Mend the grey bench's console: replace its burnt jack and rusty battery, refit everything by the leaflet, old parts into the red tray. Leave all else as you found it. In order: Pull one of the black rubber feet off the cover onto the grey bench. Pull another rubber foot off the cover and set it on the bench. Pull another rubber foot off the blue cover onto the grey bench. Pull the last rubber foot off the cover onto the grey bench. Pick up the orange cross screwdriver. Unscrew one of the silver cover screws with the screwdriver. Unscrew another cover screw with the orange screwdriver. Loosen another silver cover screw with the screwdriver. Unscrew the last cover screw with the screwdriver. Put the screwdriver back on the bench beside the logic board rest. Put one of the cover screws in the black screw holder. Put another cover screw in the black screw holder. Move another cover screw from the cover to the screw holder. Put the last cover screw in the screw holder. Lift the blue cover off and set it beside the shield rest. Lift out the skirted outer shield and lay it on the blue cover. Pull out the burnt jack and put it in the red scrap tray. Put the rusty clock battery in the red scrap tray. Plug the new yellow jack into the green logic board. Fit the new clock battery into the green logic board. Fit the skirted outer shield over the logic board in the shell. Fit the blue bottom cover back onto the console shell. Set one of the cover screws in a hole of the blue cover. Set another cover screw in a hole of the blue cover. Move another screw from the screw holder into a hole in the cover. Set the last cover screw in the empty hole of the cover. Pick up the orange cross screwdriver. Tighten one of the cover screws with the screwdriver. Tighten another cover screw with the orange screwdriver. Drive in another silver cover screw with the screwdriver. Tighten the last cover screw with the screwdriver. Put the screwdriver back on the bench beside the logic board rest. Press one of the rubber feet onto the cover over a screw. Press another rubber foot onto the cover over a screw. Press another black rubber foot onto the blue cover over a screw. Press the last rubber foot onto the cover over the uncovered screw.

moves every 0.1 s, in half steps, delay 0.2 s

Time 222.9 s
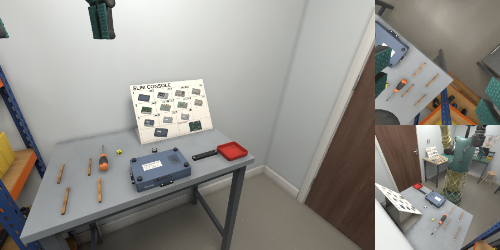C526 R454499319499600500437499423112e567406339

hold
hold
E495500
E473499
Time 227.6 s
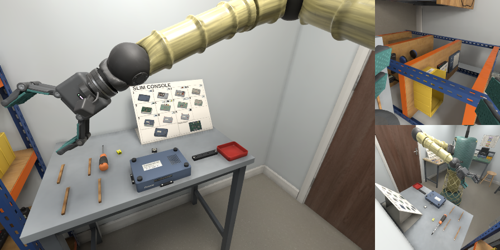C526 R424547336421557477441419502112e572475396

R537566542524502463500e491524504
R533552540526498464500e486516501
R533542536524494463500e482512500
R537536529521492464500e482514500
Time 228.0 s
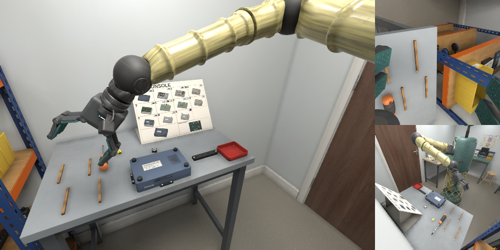C526 R433563346440579491421439491112e572482398

R540530523518490466500e485512499
R540524519515488467500e483510498
R539520516512486468500e485510499
R539516512510486469500e483512498
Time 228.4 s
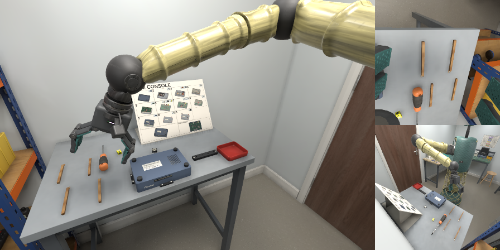C526 R441570351462592498410463478112e569485398

R538512509507486470500e488506498
R535506507505486473500e488506498
R529504504503488477500e489508499
R528502503501488480500e489510499
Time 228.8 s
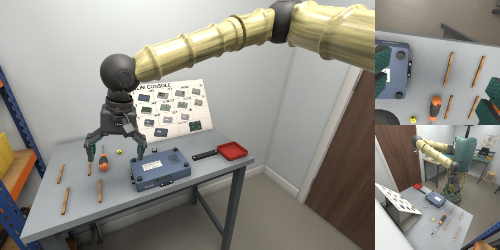C526 R450573353483599500407484467112e567487398

R524502501500490482500e494504499
R521500500501492485500e492502498
R514500499501494489500e494504499
R510500498500494491500e496504500
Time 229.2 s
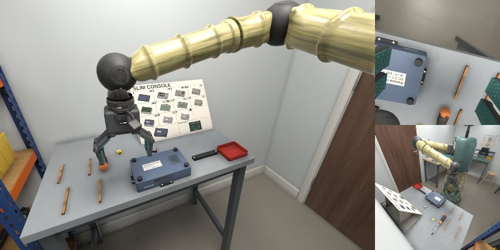C526 R456574354496600500409496459112e566489398

R506498501
hold
hold
hold
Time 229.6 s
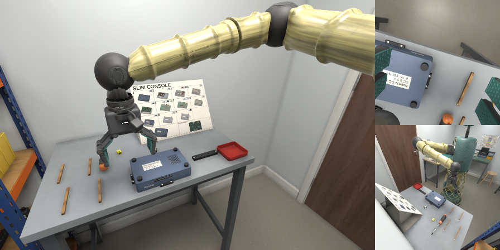C526 R457574354500600500410500457112e565489398

hold
hold
R499500497
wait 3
R491506518500500500460
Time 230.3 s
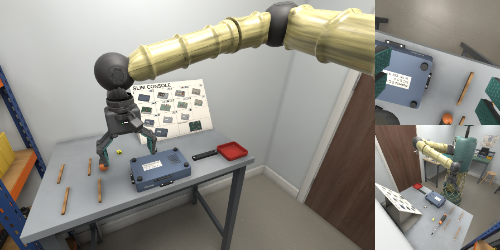C526 R457574353500600500410500457112e565489398

R483518536500500500460
R482548538498500499460
R488574527500500500460
R492580514500500500463
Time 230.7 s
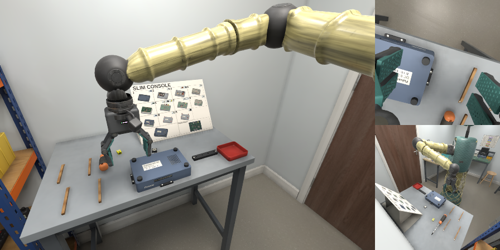C526 R454578359500600499410500457069e564492398

R498566504
R501538498
R501512498502500501500
hold
